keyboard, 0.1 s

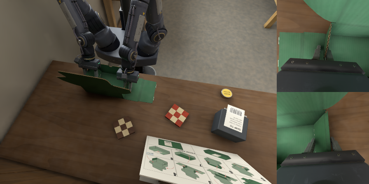R -303 670 437, -11 88 -46, -97 0 22, 52. L -87 690 370, -9 92 -38, -97 0 23, 16. Base. Camera 1548, -3 89 45, 100 4 0

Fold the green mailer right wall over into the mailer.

R> a2 f2 x37
